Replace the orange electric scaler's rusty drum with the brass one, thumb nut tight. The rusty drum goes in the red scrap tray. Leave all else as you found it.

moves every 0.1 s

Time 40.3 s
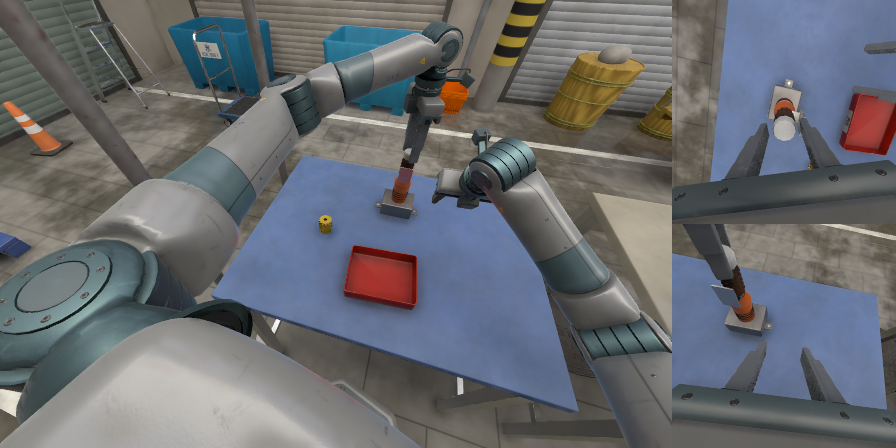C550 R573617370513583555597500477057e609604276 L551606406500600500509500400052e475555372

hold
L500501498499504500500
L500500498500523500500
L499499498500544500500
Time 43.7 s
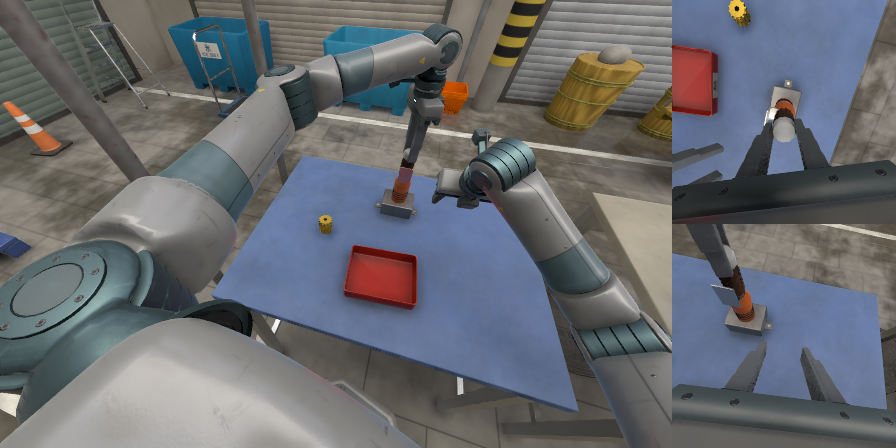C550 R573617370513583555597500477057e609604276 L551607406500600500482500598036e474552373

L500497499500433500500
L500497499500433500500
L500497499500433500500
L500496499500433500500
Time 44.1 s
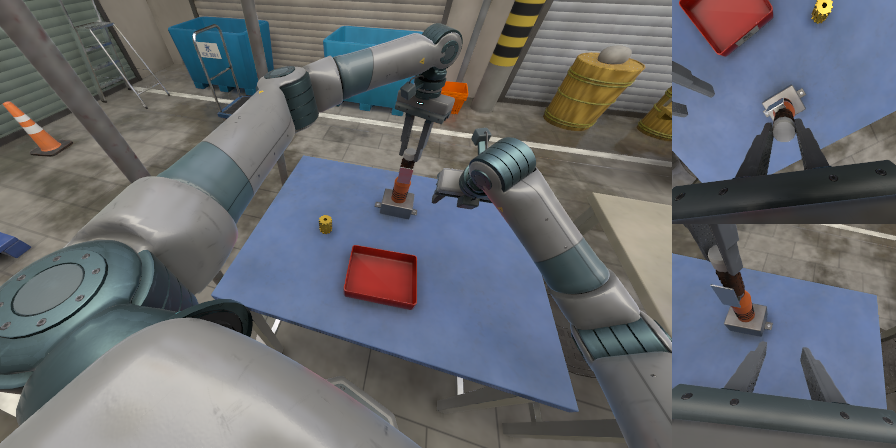C550 R573617370513583555597500477057e609604276 L551607406500600500416500554036e474552373

L500496499500433500500
L500496499500433500500
L499496499500433500500
L499496499500433500500e505507498
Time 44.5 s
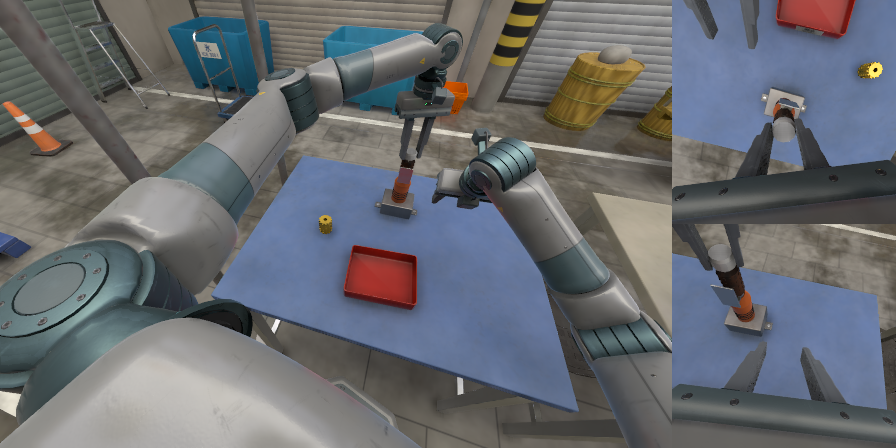C550 R573617370513583555597500477057e609604276 L551607406500600500403500477036e474553373

L499496499500433500500e505508498
L499496499500433500500e505506498
L499496499500433500500e507502499
L499496499500433500500
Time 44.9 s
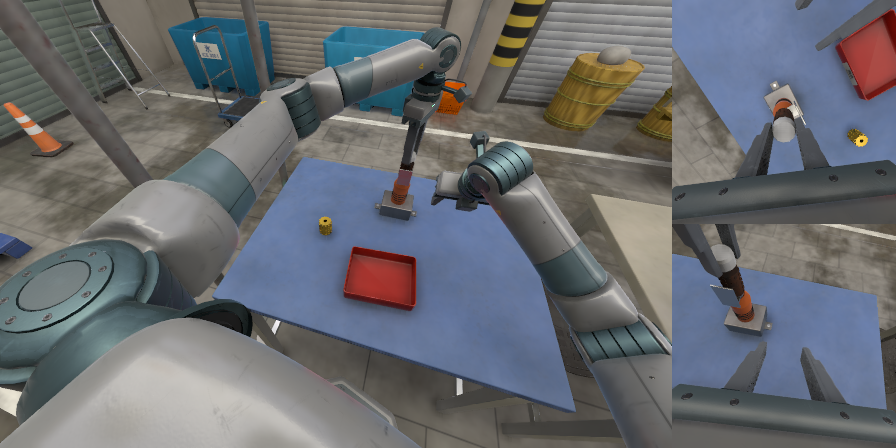C550 R577614366513583554597500476057e613600271 L556603402500600500449500414036e479552369

L499496499500437500500
L499496499500456500500
L499497499500477500500
hold
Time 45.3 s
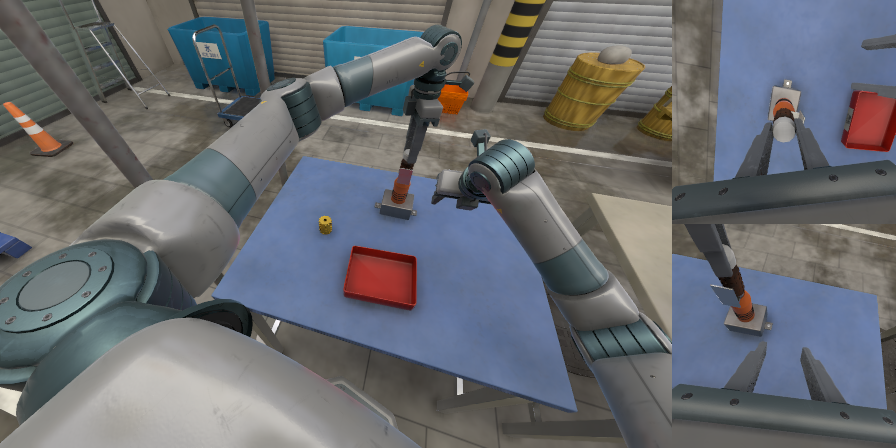C550 R577613366513583554597500476057e613599271 L556602402500600500505500400036e479552369

hold
hold
L499497499500500500516
hold
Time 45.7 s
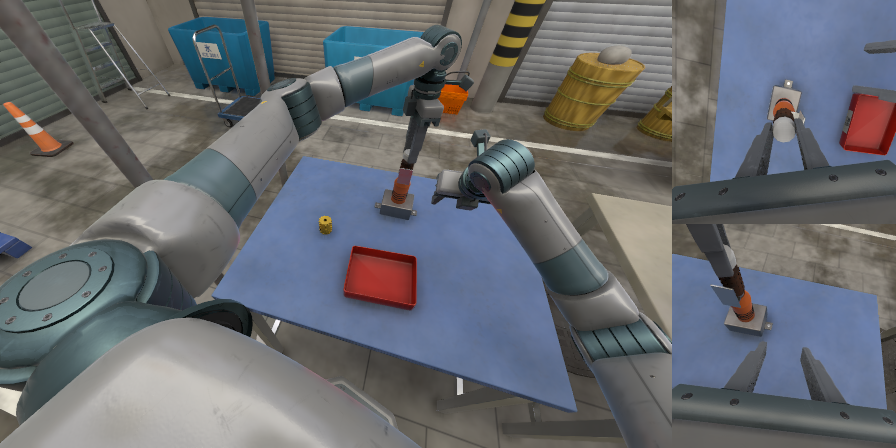C550 R577613366513583554597500476057e613599271 L556602402500600500507500400038e479552369

hold
L500498498500501500500
L500499498500504500500
L500499498500522500500
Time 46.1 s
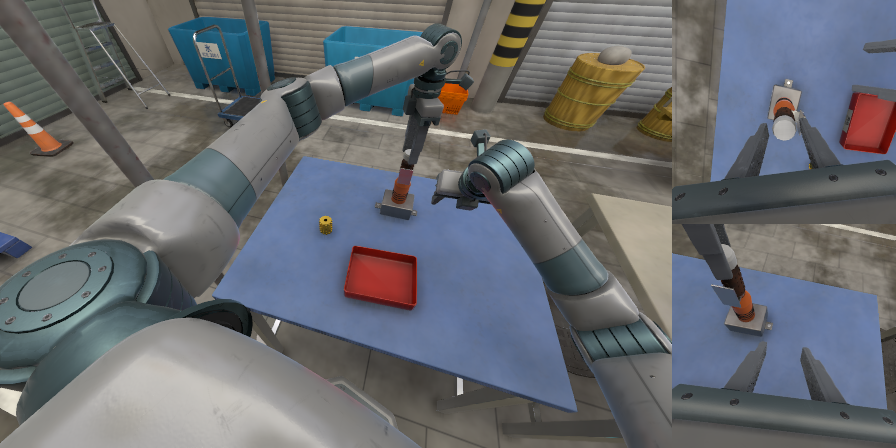C550 R577613366513583554597500476057e613599271 L556602402500600500506500400052e480551369

L500499498500543500500
L500499498500558500500
L500499499501563500500
L500499499501564500500
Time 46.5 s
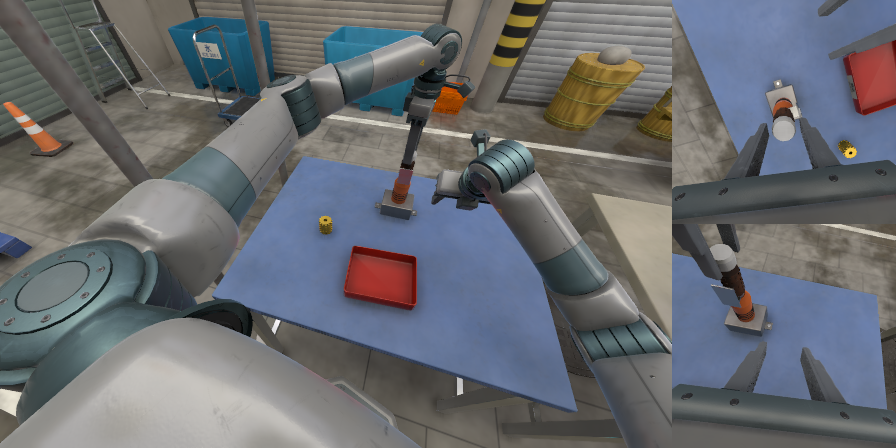C550 R577613366513583554597500476057e613599272 L556602402500600500449500414052e479550370

L500499498500564500500
L500499498500564500500
L500499498500565500500
L500499499500565500500
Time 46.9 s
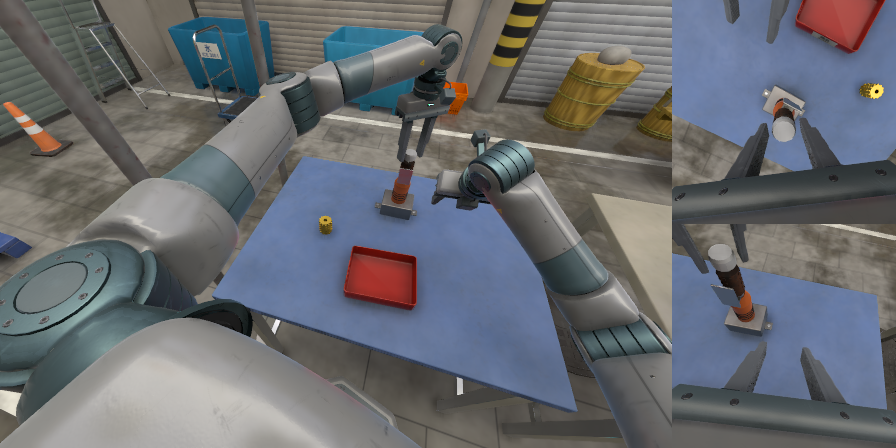C550 R577613366513583554597500476057e613599272 L556602402500600500403500475052e479549370

L499499499500565500500
L499499499500564500500
L500499498500564499500
L500499498500564499500
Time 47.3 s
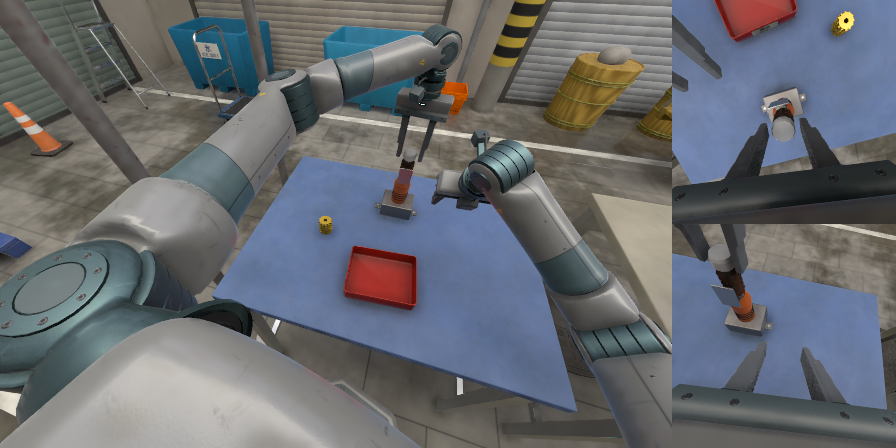C550 R577613366513583554597500476057e613599272 L556602402500600500414500551052e479548370

L500499498500565500500
L500499499501565500500
L500499499500565500500
L500499499500564500500
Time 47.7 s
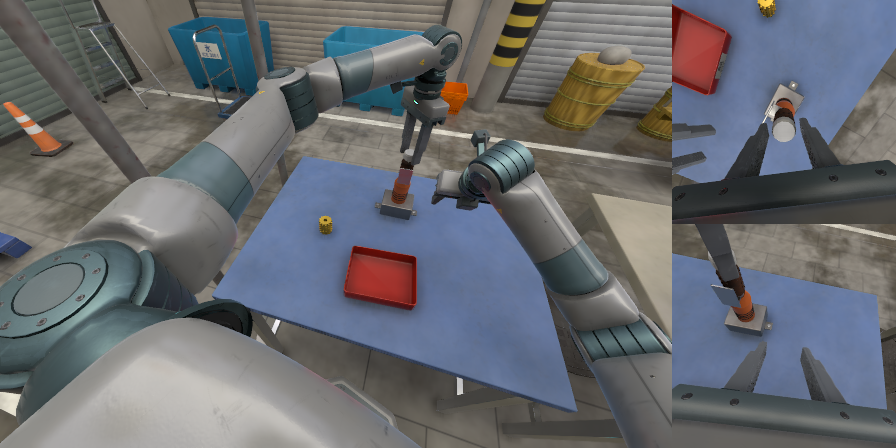C550 R577613366513583554597500476057e613599272 L556602402500600500476500597052e478547370

L500499499500564500500
L500499498500564500500
L500499498500564500500
L499499498500565500500
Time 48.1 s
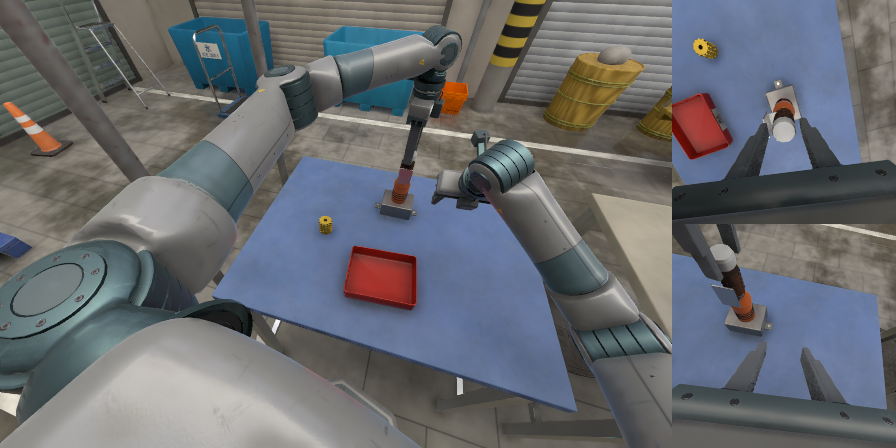C550 R577613366513583554597500476057e613599271 L556602402500600500551500586052e478546370

L499499499500565500500
L500499499500565500500
L500499499500561500500
L500499498500542500500
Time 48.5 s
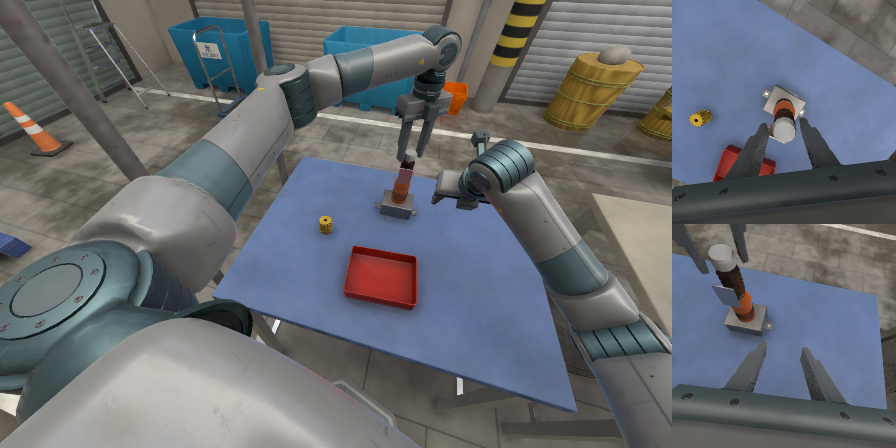C550 R577613366513583554597500476057e613599271 L556602402500600500597500525052e478546370

L500499498500522500500
hold
L500498498500501500460
L500498498500500500460
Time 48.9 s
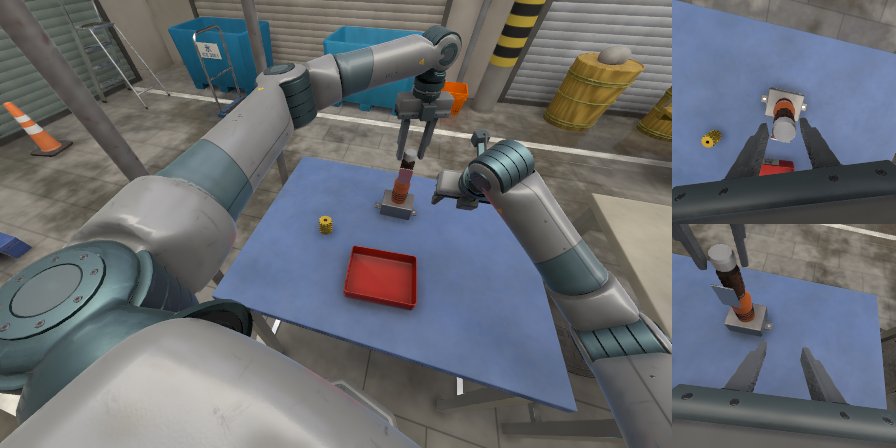C550 R577613366513583554597500476057e613599272 L556602402500600500600500506040e478545370

L500499498500499500460
hold
hold
hold
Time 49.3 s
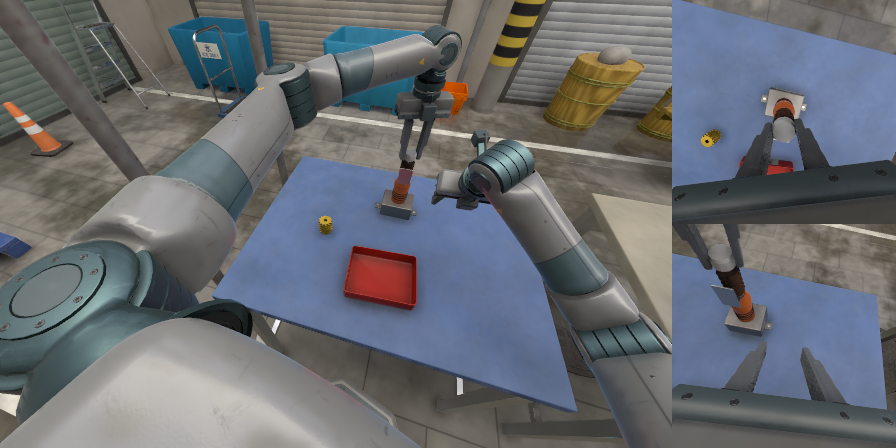C550 R577613366513583554597500476057e613599271 L556602402500600500600500507036e478545370

L499498498500479500500
L499498498500457500500
L499497498500441500500
L499497498500436500500
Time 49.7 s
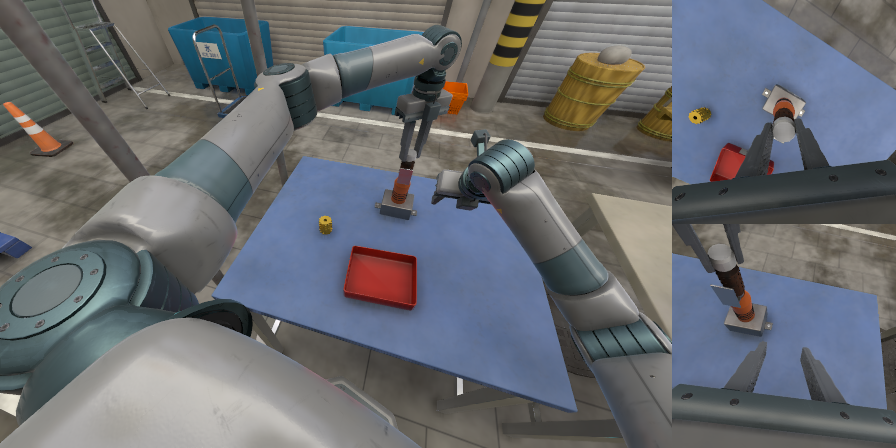C550 R577613366513583554597500476057e613599271 L556602402500600500589500545036e478546370

L500497499500435500500
L500496499500435500500
L500496499500436500500
L500496499500436500500
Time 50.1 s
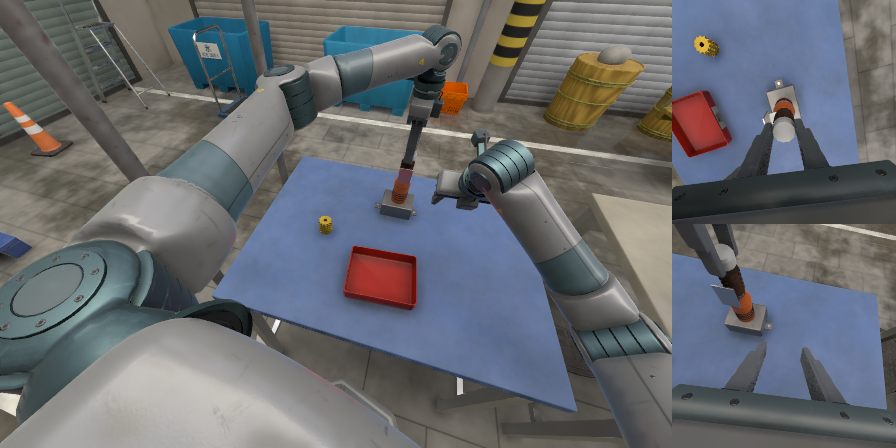C550 R577613366513583554597500476057e613599271 L556602402500600500531500595036e478546370

L500496499500435500500
L500496499500435500500
L499496499500435500500
L499496499500436500500
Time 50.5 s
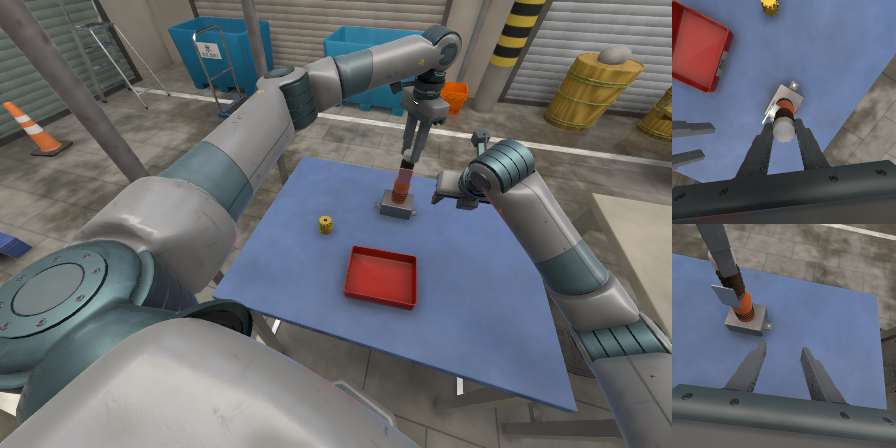C550 R577613366513583554597500476057e613599271 L556602402500600500455500589036e478547370

L499496499500435500500
L500497498500435500500
L500499498500435500500
L500500499500436500500
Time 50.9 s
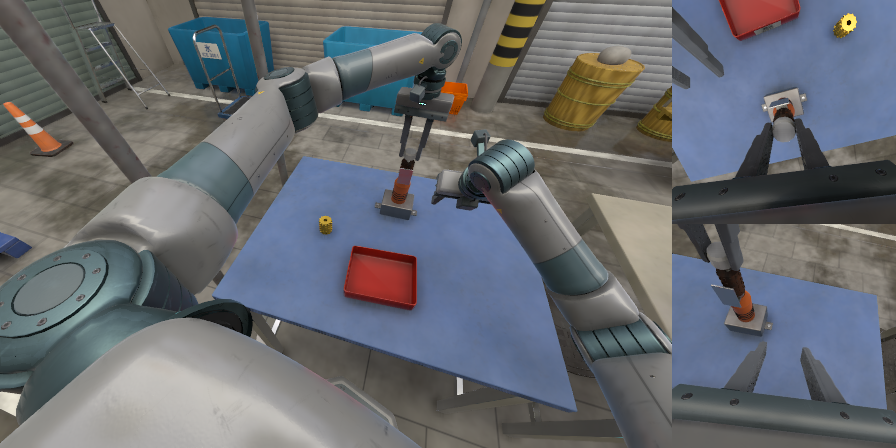C550 R577613366513583554597500476057e613599272 L556601402500600500405500530036e478547370

Re500500500 L500499499500436500500e507507498
L500499498500436500500
L499499498500436501500
L500499499500436500500
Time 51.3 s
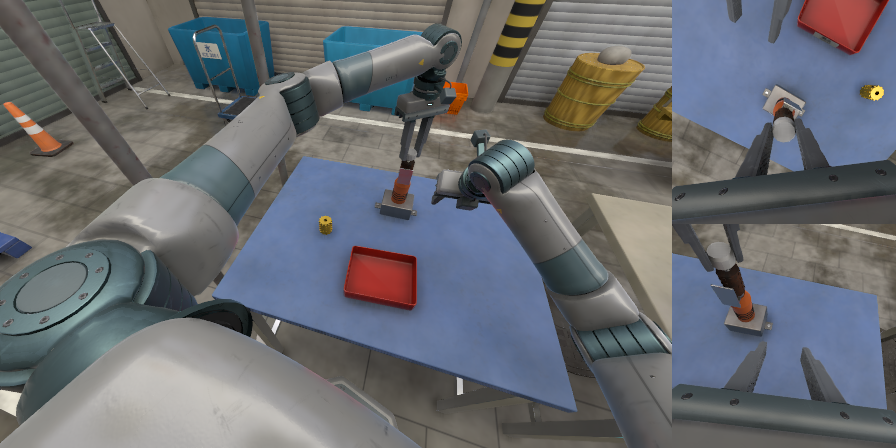C550 R577613366513583554597500476057e613599272 L556602402500600500411500455036e479549370

L500498499500435500500
L500498499500435500500
L499499498500435500500
L499499498500439500500
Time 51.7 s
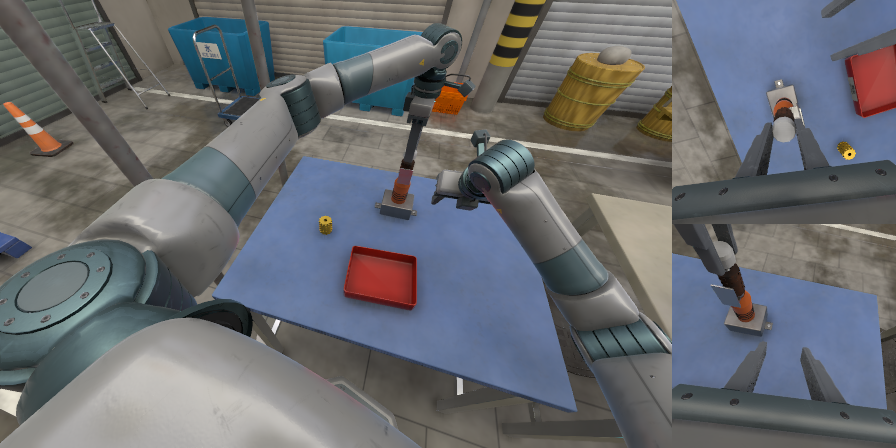C550 R577613366513583554597500476057e613599272 L556601402500600500469500405036e479551370

L500499498500457500500
hold
hold
hold
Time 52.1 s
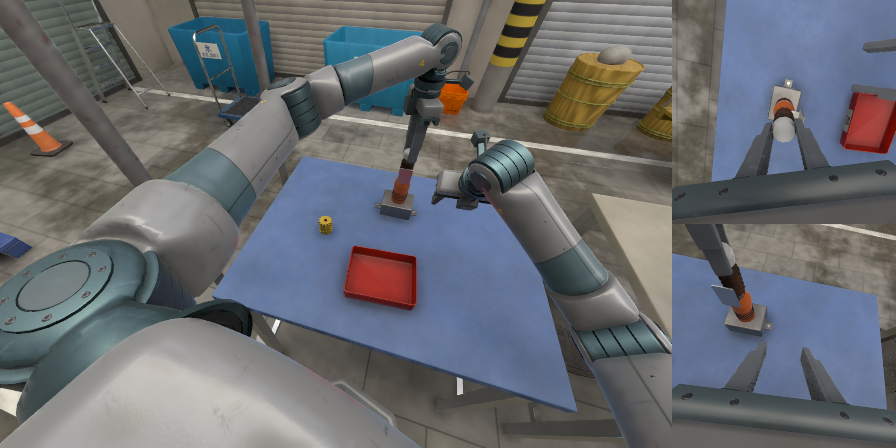C550 R577613366513583554597500476057e613599271 L556602402500600500506500400036e479551369

hold
L500487499
R499498500 L499475500
R492494509e500485510 L496464507502501497500
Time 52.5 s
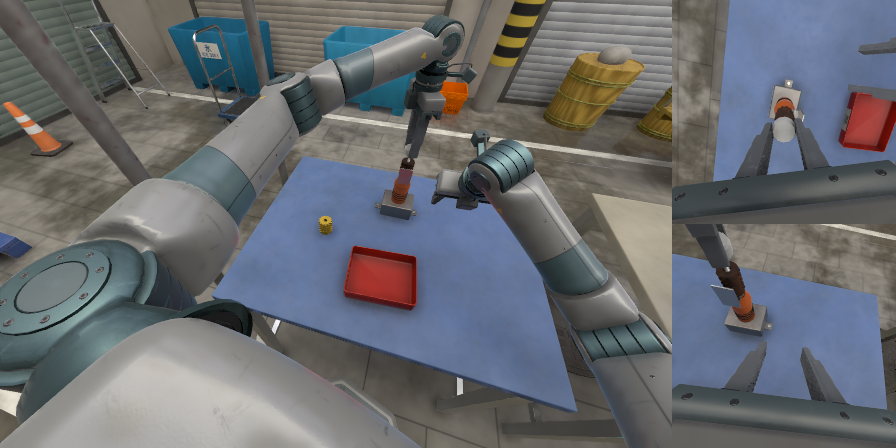C550 R577613366513583554597500476057e613599271 L556597403500600500506500400036e480549369

R483489520e499468521 L493461516505503495500
R472483534500501500500e494450533 L488463530509505491500
R465479542499501500500e482446540 L484469539511507488500
R460476548e466453543 L482474545513508485500
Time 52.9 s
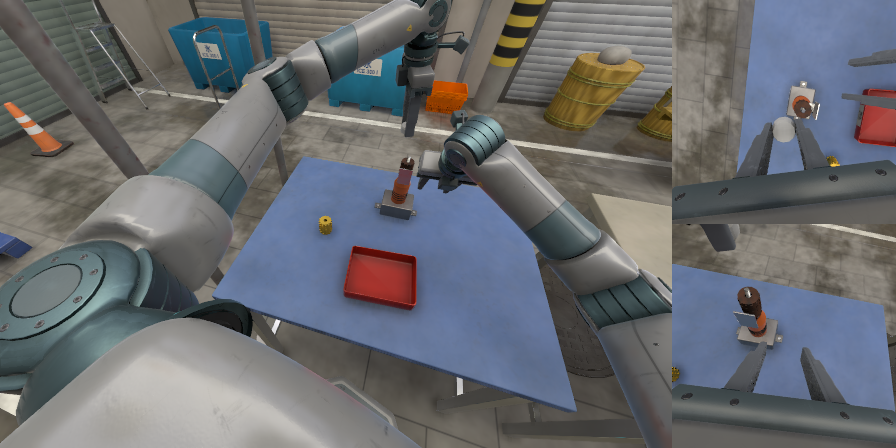C550 R568607379514583554597500475057e611585282 L552585414512599510500510400036e473544371

R460477549499501500500 L481475547513508484500
R465486547 L482475547514508484500
R474497543 L483474545514508485500
R486512535 L484474543514507486500
